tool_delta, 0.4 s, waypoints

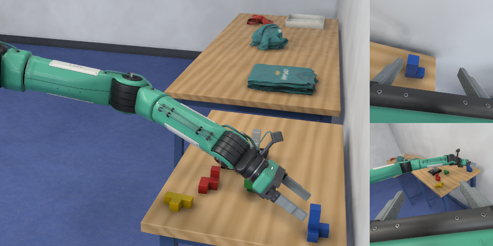R -371 374 744, 69 13 71, 71 8 -70, 110. L 282 621 964, 80 50 -34, -31 -16 -94, 110. Base. Camera 1560, 1 40 92, 100 -1 0

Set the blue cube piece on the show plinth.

L501469499517490512500 B500500500
